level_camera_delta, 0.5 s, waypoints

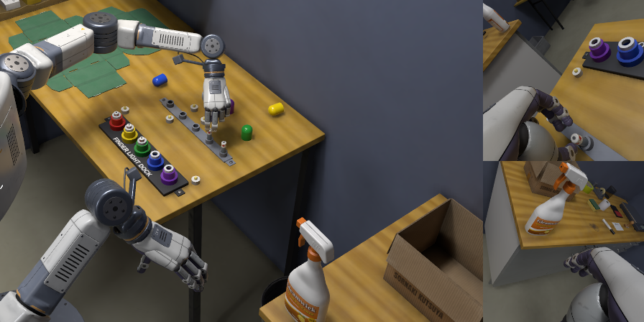R -82 1087 833, 0 100 0, 99 0 -12, 96, tips 15 -12 123, 21 106 124, 4 106 125, -13 107 122, -28 104 102. L -27 1315 1553, -1 100 -1, -13 0 99, 22, tips 14 -28 124, 24 -65 125, 7 -66 125, -10 -40 66, -22 -39 59. Base. Camera 1393, 3 69 73, 100 -5 0

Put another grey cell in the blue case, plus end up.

R500500500500500500500 L500512501501500499496t501497500i500504500m500504500l500500500 B500500500
